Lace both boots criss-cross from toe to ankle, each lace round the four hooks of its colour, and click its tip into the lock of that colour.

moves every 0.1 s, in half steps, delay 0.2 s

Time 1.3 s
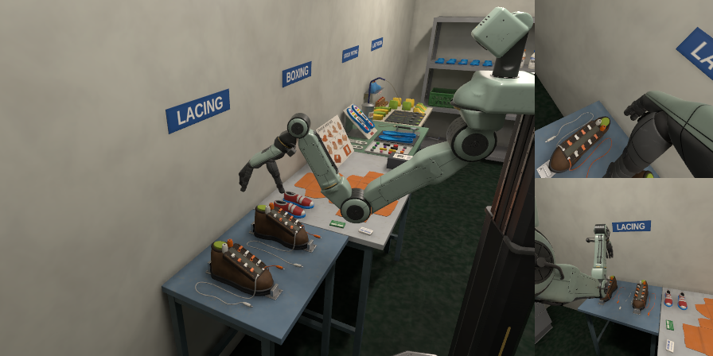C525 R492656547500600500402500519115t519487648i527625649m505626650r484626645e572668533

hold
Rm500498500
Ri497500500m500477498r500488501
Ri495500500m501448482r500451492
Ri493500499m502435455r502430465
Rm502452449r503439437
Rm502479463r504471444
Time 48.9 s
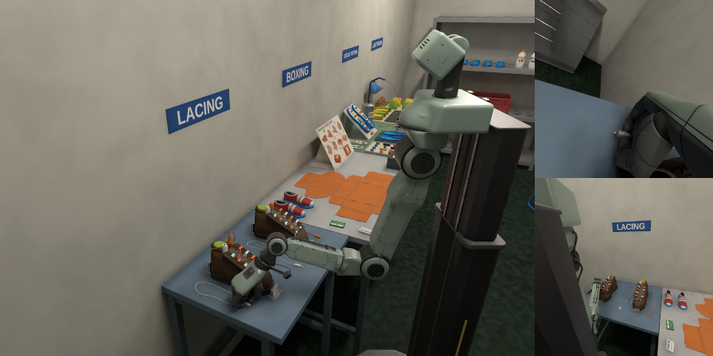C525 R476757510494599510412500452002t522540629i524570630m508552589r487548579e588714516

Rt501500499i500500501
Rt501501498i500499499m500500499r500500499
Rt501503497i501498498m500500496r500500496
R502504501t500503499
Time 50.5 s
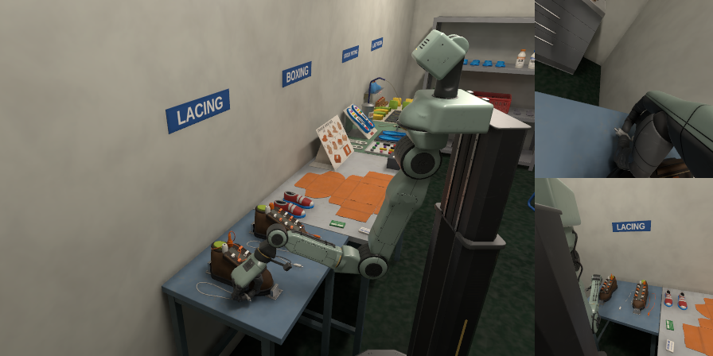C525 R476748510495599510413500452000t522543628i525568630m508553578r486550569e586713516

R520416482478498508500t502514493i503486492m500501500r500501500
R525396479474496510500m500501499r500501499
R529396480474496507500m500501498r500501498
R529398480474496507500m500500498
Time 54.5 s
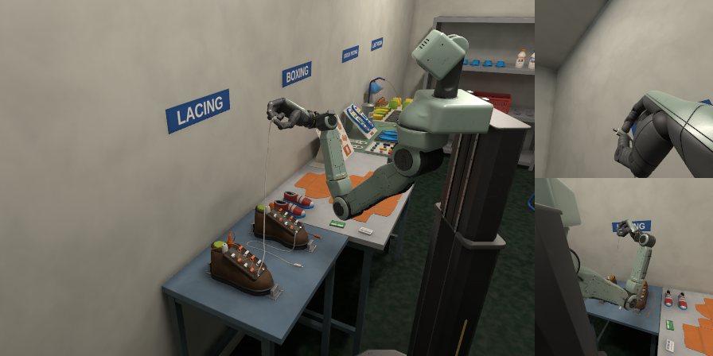C525 R501605578434521428437433539000t522544628i525567631m508554576r486551567e577691573

R518564585482516488500t502510496i503486491
R521568582482516488500t502511495i503485490
R521572579480516486500t502512495
R518574576479514488500
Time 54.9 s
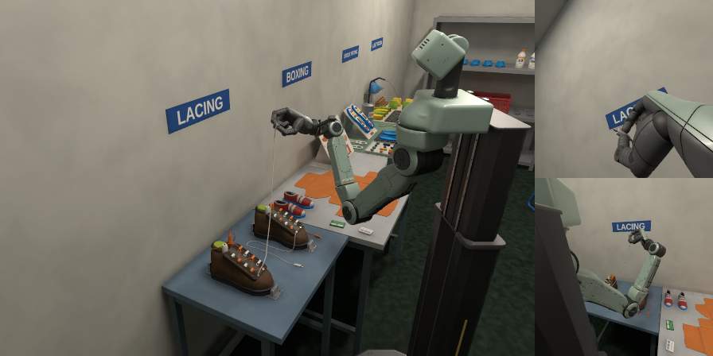C525 R505619598427518434437445555000t522544629i524567631m508554576r486551567e586696570

R512576574479514488500i503485489
R502578574479514488500
R495578573477514487500
R486576571477514487500
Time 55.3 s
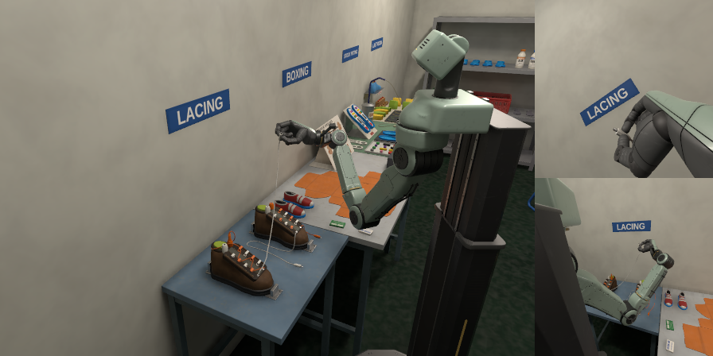C525 R508636615422513439439462570000t523544628i527567631m508554576r486551567e592699567

R477576572480516486500
R467574571480516486500
R459570570482516488500
R453568567482516488500
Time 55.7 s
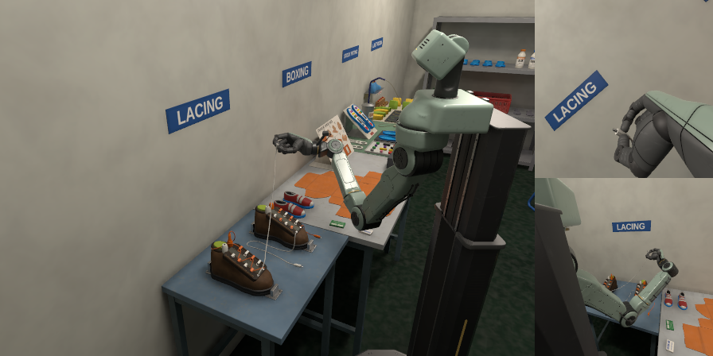C525 R503653632417511446445480581000t523544628i527567631m508554576r486551567e592699568

R448566566483516486500
R446562567486516486500
R440558564487518487500
R431548560489520486500
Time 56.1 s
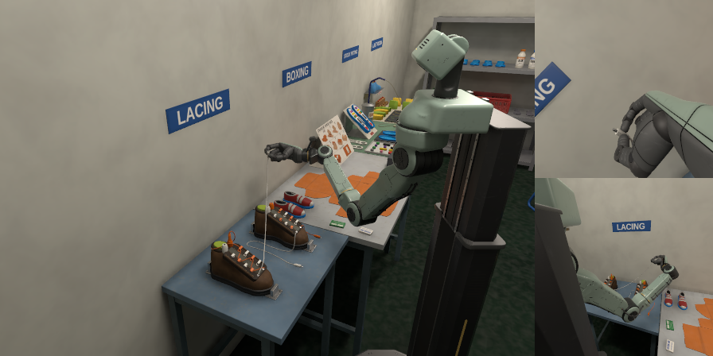C525 R492668647413512453452497588000t523544628i527567631m508554576r486551567e587695572

R427536551490518487500
R452518530496512492500
R482502509
Rt502510497i500486490
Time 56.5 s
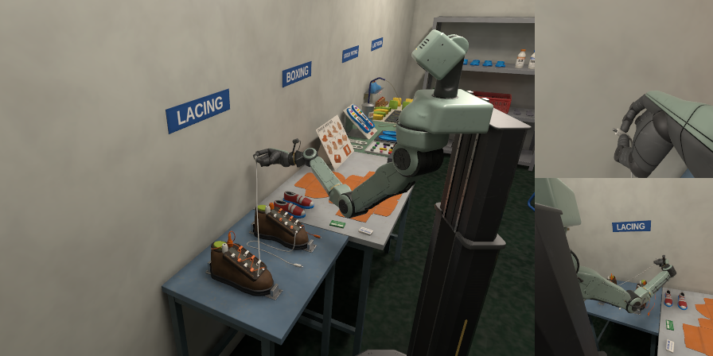C525 R479677658409516461462507592000t523544628i527567631m508554576r486551567e580689577

Rt501505499i499490493m500500499
R498498499t501504499i499492495
hold
R497500500
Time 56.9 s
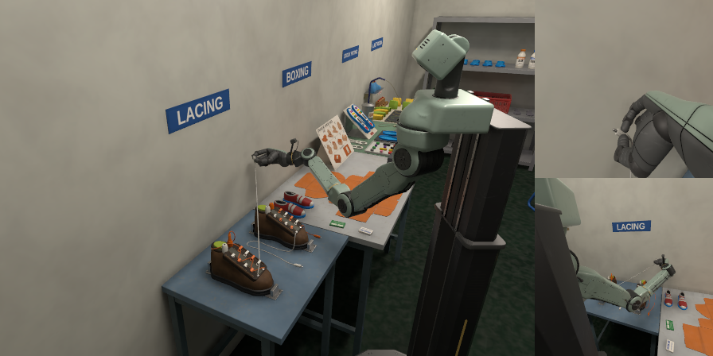C525 R479677658409517463463506593000t523543629i525567631m508554575r486551567e580689576

R497498500
hold
hold
hold
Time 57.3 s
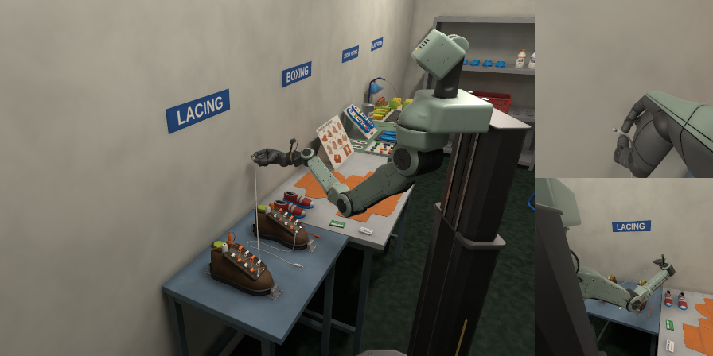C525 R478677659409517463463506593000t523542630i525567631m508554575r486551567e580689576

hold
R481464482503498503500
R465428461509494505500
R466414447513492506500
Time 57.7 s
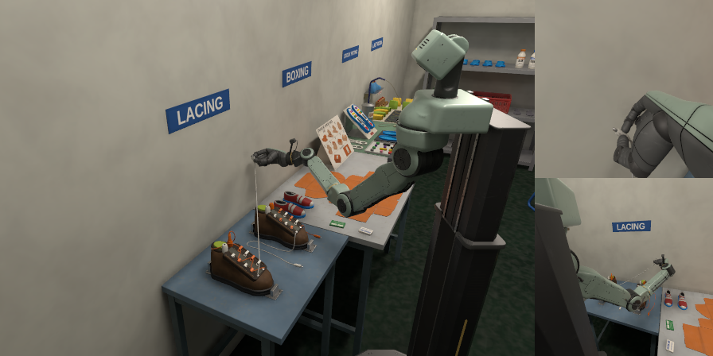C525 R477674657409516462462505593000t523542630i525567631m508554575r486551567e579689576

R480414439513490506500t501507497i501491494m500500501
R488414436512490507500t501509496i502490493
R489416434514490509500t501510495i502489492
R487420430515488507500t501512495i502487492
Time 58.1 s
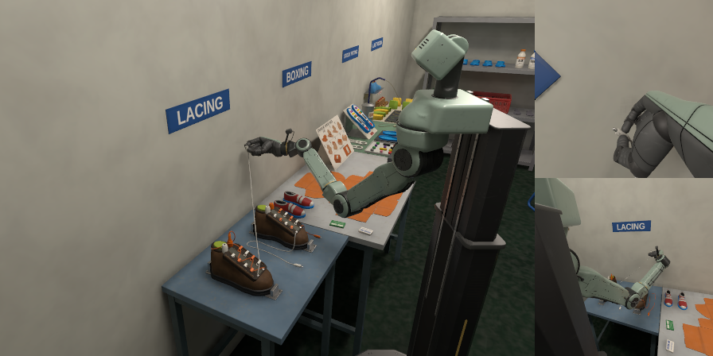C525 R471655644411516458457494590000t523543629i525567630m508554576r486551567e575689574

R487420427515488507500t501513494i501486490
R482426424515490507500
R482430421515492507500
R480436417513490506500i500485490
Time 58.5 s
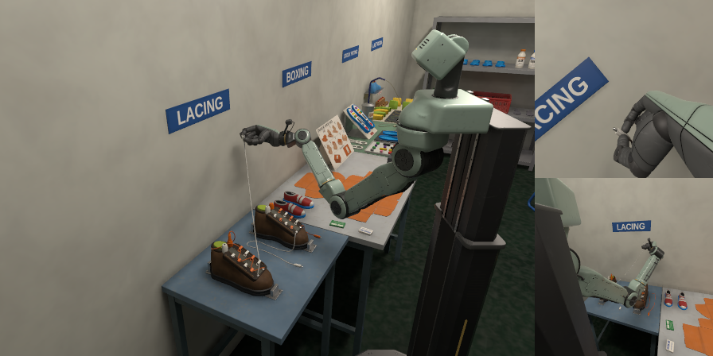C525 R468637628413518454451482585000t523544629i529567630m508554576r486551567e571689572

R478440413515490504500
R478444410515492504500
R478450407513492506500
R480456404513490506500
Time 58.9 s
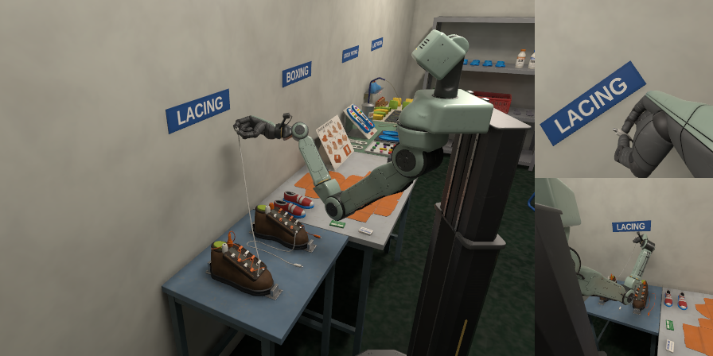C525 R463624609416520451447471579000t522544628i525567631m508554576r486551567e565688569

R485458402513490506500
R489462400512492505500
R491466400512492505500t502511496i503486491
R494468397511490506500t502512495i503485490
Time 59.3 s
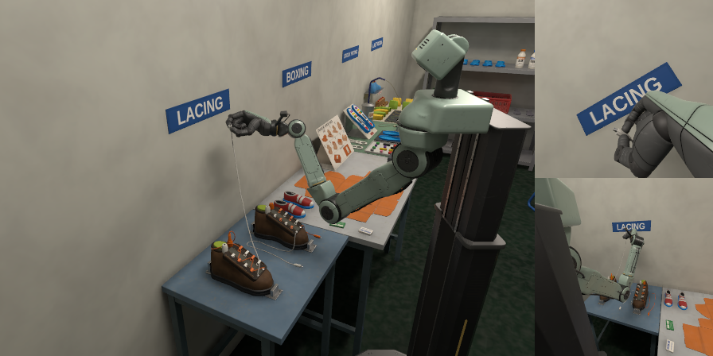C525 R459615587418522448443461572000t522544628i525567631m508554576r486551567e559688563

R495470395509490505500
R498476398509490505500t502511496i502486490
R500478396509490505500t502509497i501487491m500500499
R504480394509490505500t502511496i501486490
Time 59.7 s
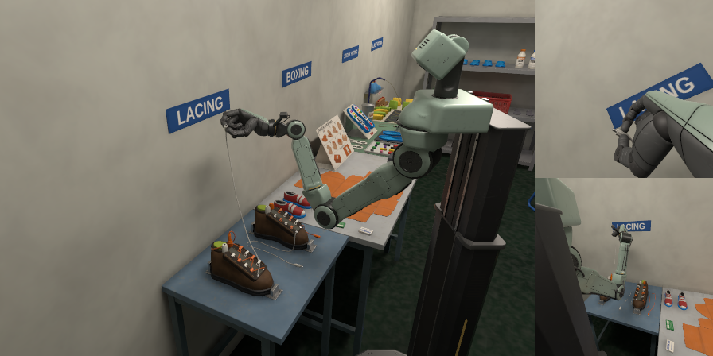C525 R458608564421524444440453565000t523544629i527567631m508554576r486551567e554689555

R505484393507488504500t502507498i502490493
R505488393507488504500t501508497i502489492
R506492394507490504500t501507498i501490493
R506498394506488502500t501506498i502492495
